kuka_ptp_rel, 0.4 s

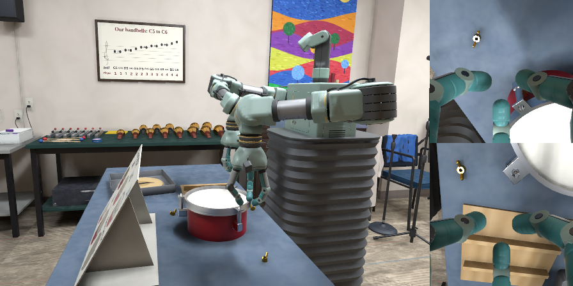R joints 101 1 -105 100 -107 88 -88, 406 76 166, 0 0 -100, 93 -36 0, 28, tips 0 -25 144, 18 10 143, -18 10 143. L joints 102 67 -107 104 -119 101 13, 451 408 168, -1 2 -100, 99 14 -1, 27, tips 0 24 144, 17 -10 143, -18 -10 143. Torso joints 390. Base. Camera 701 1137 462, -20 -96 -18, -98 20 2

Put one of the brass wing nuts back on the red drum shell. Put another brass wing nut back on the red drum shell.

R: PTP_REL {A1 1.36, A2 -0.99, A3 -1.05, A4 4.21, A5 0.25, A6 -2.33, A7 -14.67}
R: GRIP(30.2)
R: SET_thumb({thumb_x 0.0, thumb_y 4.0, thumb_z -0.9})
R: SET_index({index_x -3.4, index_y -2.1, index_z 0.2})
R: SET_middle({middle_x 3.5, middle_y -2.0, middle_z 0.2})
L: PTP_REL {A1 -0.65, A2 1.26, A3 0.71, A4 -0.26, A5 0.14, A6 -0.41, A7 3.32}
L: GRIP(17.9)
L: SET_thumb({thumb_x 0.0, thumb_y -4.8, thumb_z -0.3})
L: SET_index({index_x -3.7, index_y 2.1, index_z -0.7})
L: SET_middle({middle_x 5.6, middle_y 3.8, middle_z -0.3})
